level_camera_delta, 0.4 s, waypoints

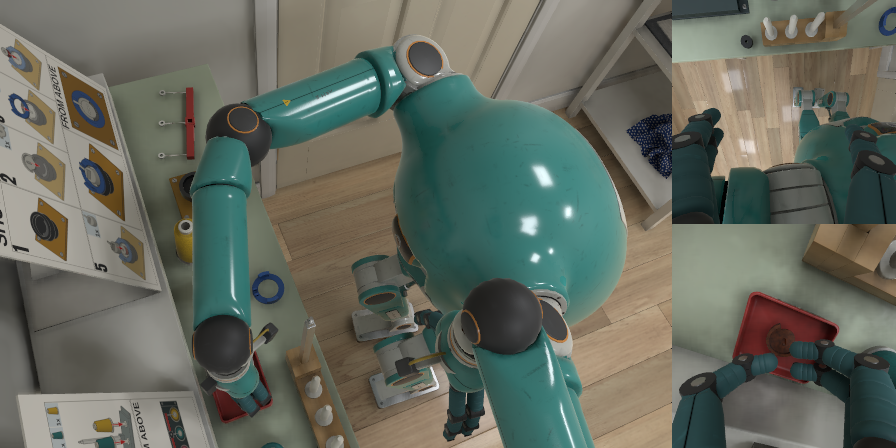R -69 956 194, 1 100 0, 73 -1 -68, 11, tips 0 -15 129, 12 13 130, -12 13 130. L 204 756 174, 0 100 0, -26 0 97, 126, tips 0 75 145, 12 -74 147, -12 -74 147. Base. Camera 989, 8 89 45, 100 -9 0

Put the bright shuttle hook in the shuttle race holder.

R499420518500489500530t500483500i500518500m500518500 L500500500 B500500500
